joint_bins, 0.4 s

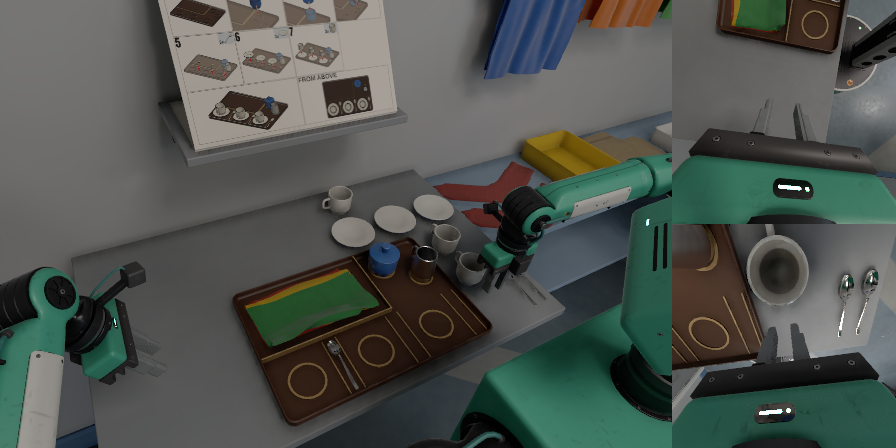R joints 109 53 -105 136 -81 82 -99, 394 -194 59, -1 1 -100, 0 -100 -1, 20. L joints 71 90 -56 103 122 -96 -71, 444 487 156, 1 -49 -87, -100 0 -1, 30. Torso joints 477. Base. Camera 0 461 774, 65 -39 -65, -46 -88 8

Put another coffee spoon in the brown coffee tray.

130 175 120 130 119 138 87 47 128 128 128 128 128 127 128 69 127 128 128 128
